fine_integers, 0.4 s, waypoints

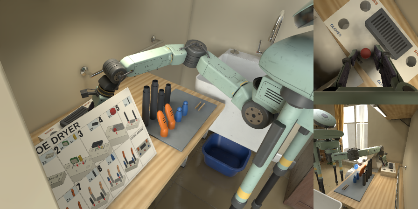R 616 519 896, 11 42 -90, 98 -22 2, 45. Base. Camera -68 702 1514, 64 -47 -61, -55 -83 6
61582,51936,89574,-22055,-17742,-5143,4474,0,0,0

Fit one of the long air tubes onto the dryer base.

61616,51553,91084,-22072,-17754,-5098,5022,-56,4,-1
